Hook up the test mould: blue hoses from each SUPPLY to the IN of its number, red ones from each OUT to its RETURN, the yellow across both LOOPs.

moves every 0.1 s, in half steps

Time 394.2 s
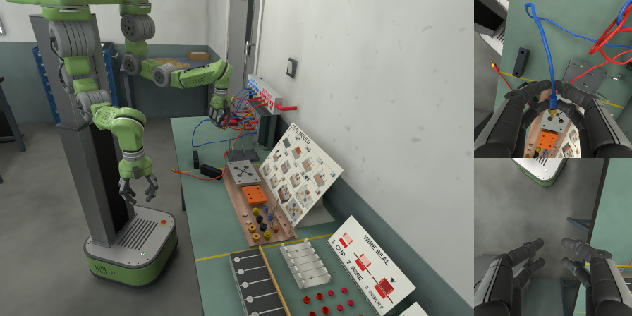C531 R436649419500600500593500536027t518479647i518521646m482522646r482479646e385596476 L493639549499600505583498556002t518507647i518490648m482489646r482512647e424594576

L514470593498464500500t500473484i500539475m500535479r500464478
L514470593498464500500t500472483i500540474m500535478r500463477
L514470591498462500500t500478488i500532482m500528485r500471484
L514472587498460500500t500482491i500526487m500522489r500477489e510486525
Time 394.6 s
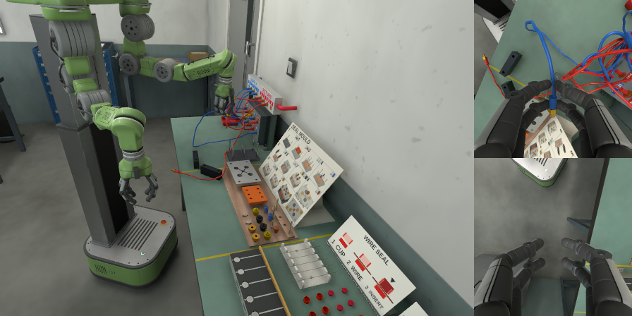C531 R436649419500600500593500536027t518479647i518521646m482522646r482479646e385596476 L496633567498600503567499575002t518507647i518490648m482489646r482512647e424589583

L517472585500460498500t500484492i500523489m500519491r500480491e514494525
L519474581500460498500e519490523
L519474579500458498500e521486523
L517476577500458498500
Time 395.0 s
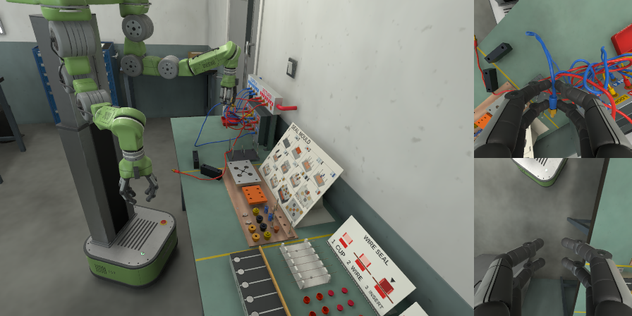C531 R436648419500600500593500536027t518479647i518521646m482522646r482479646e385596476 L500627587498600501536500593002t518508648i518490648m482489646r482512647e428587588

L517476577500458498500
L519476577500458498500
L517476577500458498500
L515480581502458498500
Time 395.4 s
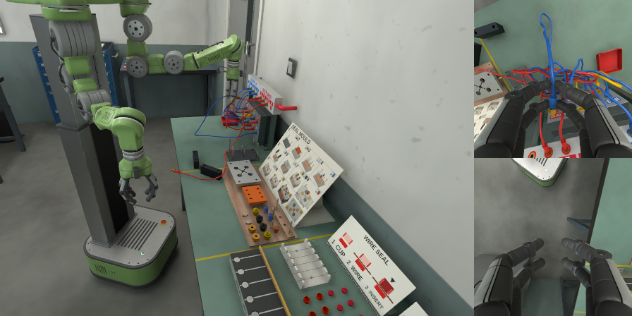C531 R436648419500600500593500536027t518479647i518521646m482522646r482479646e385596476 L504623602499600500508500600002t518508648i518490648m482489646r482512647e432582594

L511484583502462498500
L508490589500464498500t500482491i500526487m500522490r500477489
L504496594500466498500t500483492i500524489m500520491r500479490
L502498596502468500500t500481490i500528485m500524488r500475487
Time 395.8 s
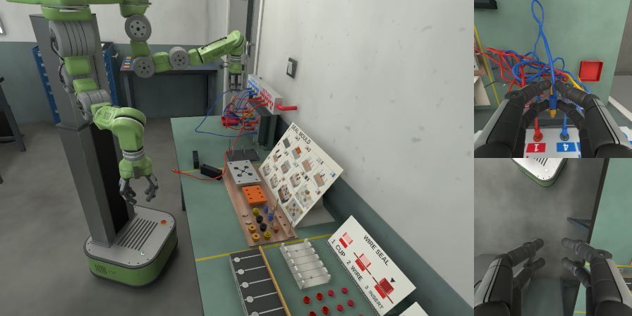C531 R436649419500600500593500536027t518479647i518521646m482522646r482479646e385596476 L507620624500600500476500597002t518508648i518490648m482489647r482512647e436579602

L502498594502468500500t500478488i500532482m500528485r500471484
L504498594502466498500t500475486i500535479m500531482r500468481
L506502595502472498500t500473484i500538476m500535479r500464478
L512508593502494498500t500470481i500541471m500538475r500461474
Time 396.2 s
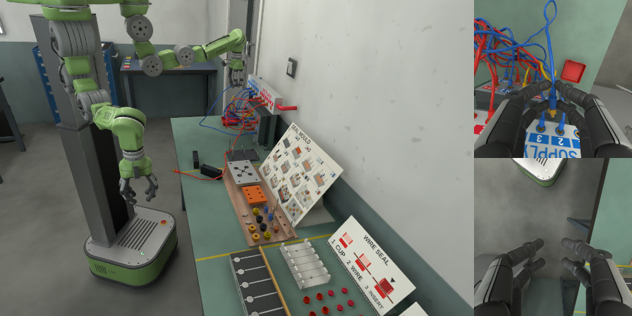C531 R436648420500600500593500536027t518479647i518521646m482522646r482479646e385596476 L508620646500600500454500589002t518508648i518490648m482489646r482512647e441576612

L520514589500514498500i500542471
L525518584500524498500
L523518574502528498500
L517514553504522498500
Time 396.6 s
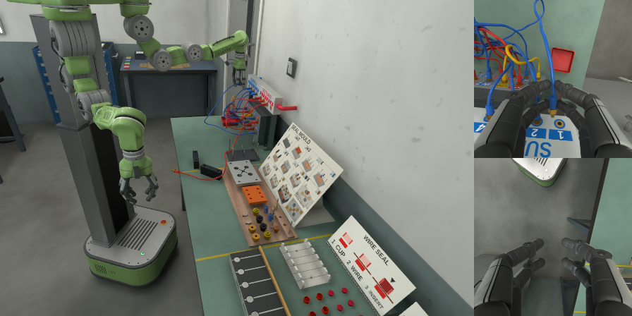C531 R436648420500600500593500536027t518479647i518521646m482522646r482479646e385596476 L513624664500600499467501594002t518507647i518490648m482489646r482512647e449574624

L510506531504514498500
L503502510
Lt500474484i500537476m500533480r500466479
Lt500480489i500529484m500525487r500474486
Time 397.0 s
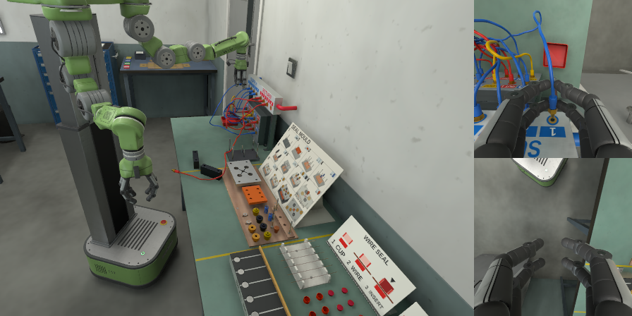C531 R436648420500600500593500536027t518479647i518521646m482522646r482479646e385596476 L515626669500600501472499596002t518507647i518490648m482489646r482512647e451574627

Lt500484493i500523489m500519492r500480491
Lt500484492m500519491
hold
hold
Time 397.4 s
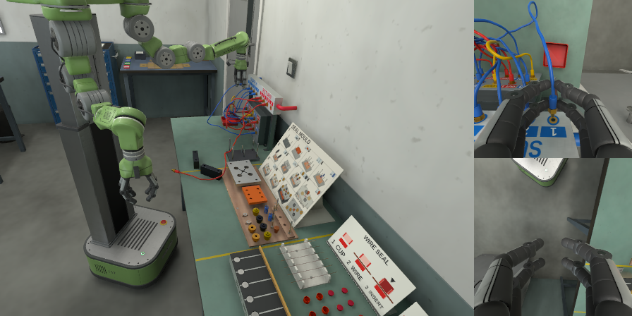C531 R436648420500600500593500536027t518479647i518521646m482522646r482479646e385596476 L515626669500600501472499596002t518508648i518490648m482489647r482512647e451575626

L496496498
hold
hold
hold
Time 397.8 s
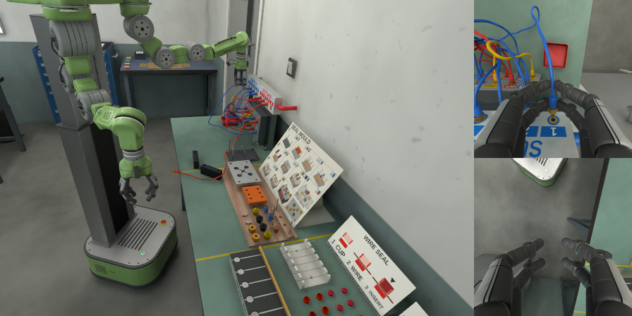C531 R436648420500600500593500536027t518479647i518521646m482522646r482479646e385596476 L515626669500600501472499596002t518508648i518490648m482489647r482512647e451575626

L498498498
hold
hold
hold
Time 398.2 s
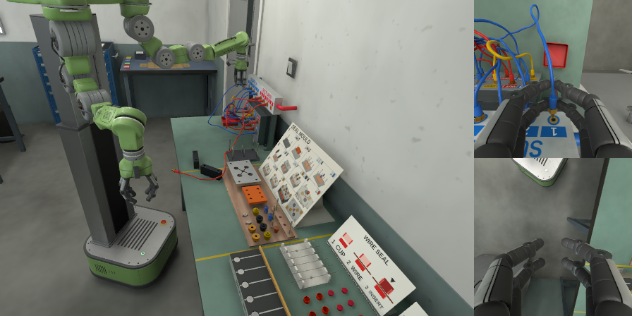C531 R436648420500600500593500536027t518479647i518521646m482522646r482479646e385596476 L515626669500600501472499596002t518508648i518490648m482489647r482512647e451575626

hold
L502502502500502496500
L508506505500502494500
L512510507503502492500
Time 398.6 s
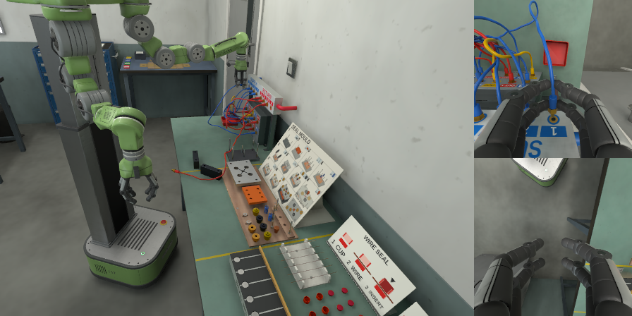C531 R436648420500600500593500536027t518479647i518521646m482522646r482479646e385596476 L516626669502600501473500596002t518508648i518490648m482489647r482512647e451576627

L514510507503502492500
L514510505
L516506503
L516500503
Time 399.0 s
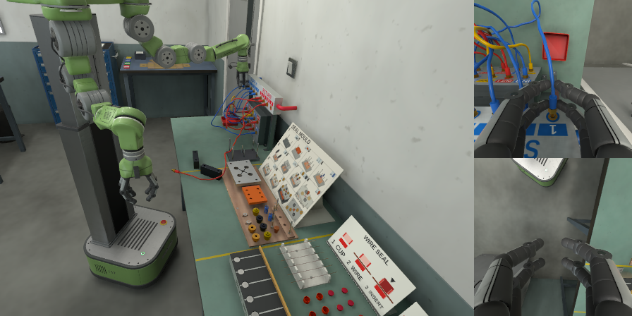C531 R436648420500600500593500536027t518479647i518521646m482522646r482479646e385596476 L520629671506600502474500597002t518508648i518490648m482489647r482512647e452576628

L516492503
L518492503t500481491i500527486m500523489r500476488
L520494503t500478488i500531483m500527486r500472485
L518494503t500476487i500534480m500530483r500468482
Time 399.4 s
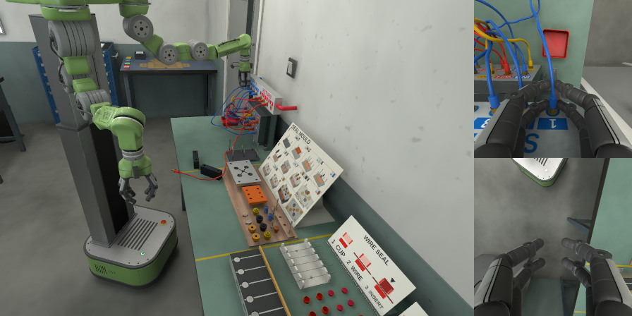C531 R436648420500600500593500536027t518479647i518521646m482522646r482479646e385596476 L523629672505600502474500597002t518508648i518490648m482489646r482512647e455573629

Lt500473484i500537476m500533479r500465478
Lt500471482i500540473m500537477r500462476
Lt500470481i500542471m500538475r500461474
hold
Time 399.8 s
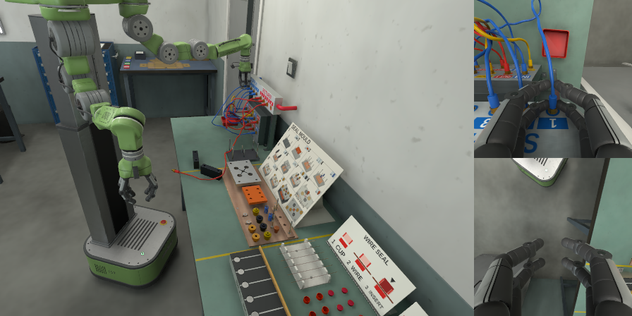C531 R436648419500600500593500536027t518479647i518521646m482522646r482479646e385596476 L523629672505600502474500597002t518507647i518490648m482489646r482512647e456572629

L508494501
L502494500500500496500
L498494498
L494494498
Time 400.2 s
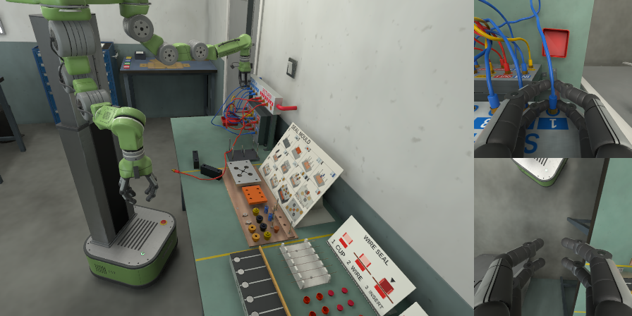C531 R436648420500600500593500536027t518479647i518521646m482522646r482479646e385596476 L523629671506600502474500597002t518507647i518490648m482489646r482512647e455574628

L492494495
hold
hold
L492492497502500500500t500471482i500541472m500537476
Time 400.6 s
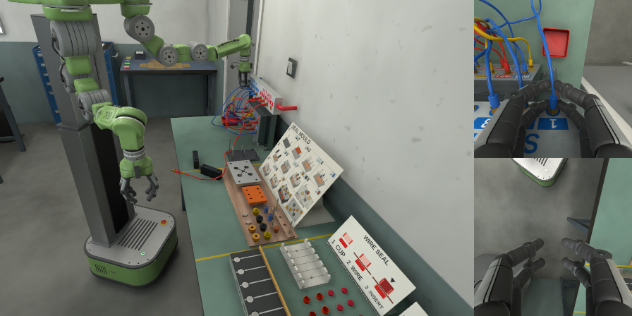C531 R436648420500600500593500536027t518479647i518521646m482522646r482479646e385596476 L523629671506600502474500597002t518507647i518490648m482489646r482512647e454575628

Lt500480488i500531481m500528484r500470483
Lt500497495i500510493m500508495r500490494
L492492497t500510499i500493499m500493500r500505499
Lt500512500i500490500m500491501r500507500
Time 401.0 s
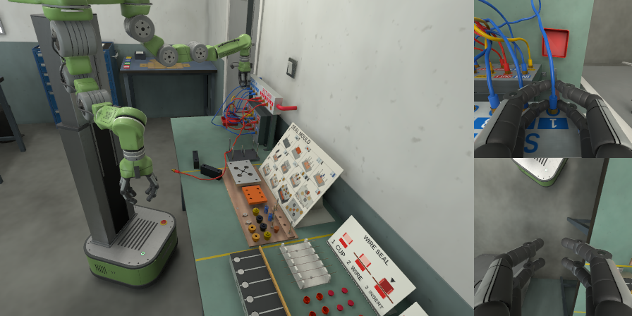C531 R436648420500600500593500536027t518479647i518521646m482522646r482479646e385596476 L522629671506600502474499597003t518509646i518490646m482489646r482513647e454575628

Lt500512501i500488501m500491501r500508500
Lt500506501i500493501r500505501
Lt500501500i500498500m500498500r500502500
Lm500501500
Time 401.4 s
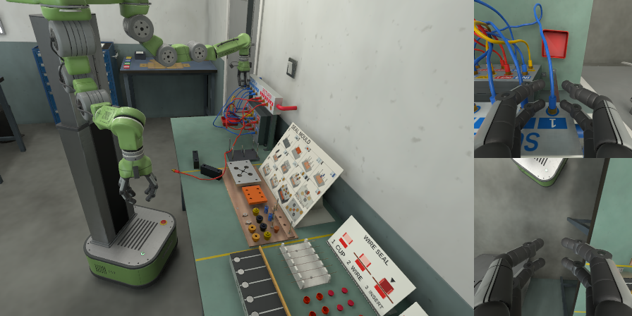C531 R436648420500600500593500536027t518479647i518521646m482522646r482479646e385596476 L521628671506600503474499597025t518521647i518480647m482480647r482520647e453575628

L496492498500500502500i500501500
L488474495497498508500t500499500m500501500
L477462481495494512500
L465462456495486510500
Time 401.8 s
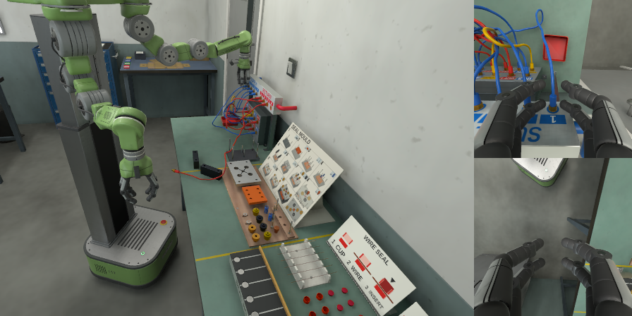C531 R436648420500600500593500536027t518479647i518521646m482522646r482479646e385596476 L520624670501600501472499596023t518520647i518481647m482481647r482520647e454571628

L454472433497480508500
L447480414498476504500e459518449
L454488405498472502500
L470494406498468502500
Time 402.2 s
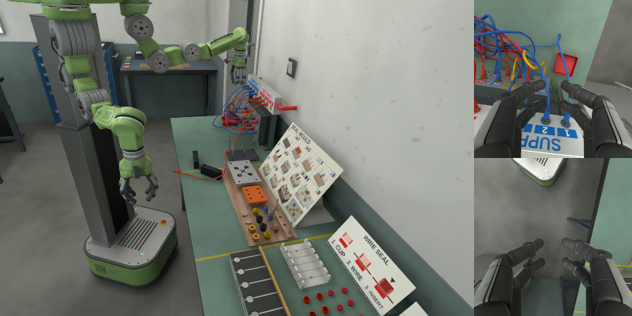C531 R436648420500600500593500536027t518479647i518521646m482522646r482479646e385596476 L510619653499600500455499589023t518519647i518481647m482481647r482520647e445573617

L484502405498466504500
L495506397498464504500
L499508392496462502500e481508451
L499508390496462500500e483518455
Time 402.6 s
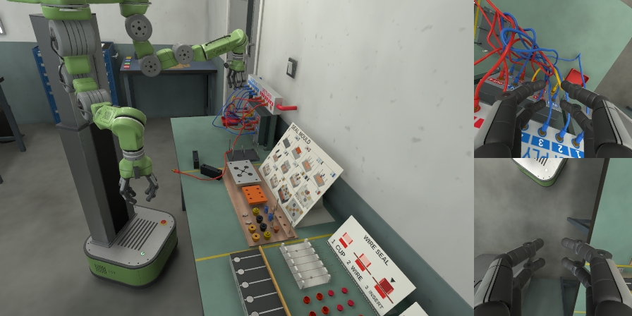C531 R436648420500600500593500536027t518479647i518521646m482522646r482479646e385596476 L509620634498600499436499577023t518519647i518481647m482481647r482520647e439574606

Re502500498 L499506390498462500500e489520455
L499504390498462502500e489514457
L497508390498464502500
L499508392498464500500
